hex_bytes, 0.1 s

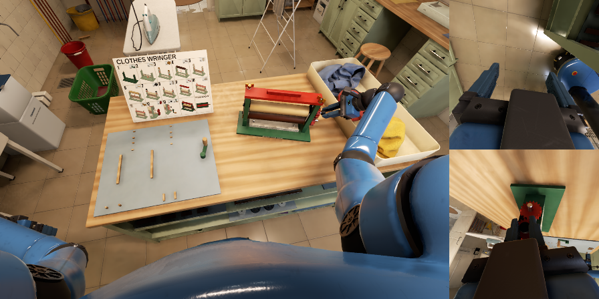R 450 613 577, -49 80 36, -14 34 -93, 21. L -709 775 102, 0 100 0, 99 0 17, 94. Base. Head -10 58. Camera 1572, 0 85 53, 100 0 0

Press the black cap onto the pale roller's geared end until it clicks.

7E87FF813800800800DD0800800800800800800000800800800800800
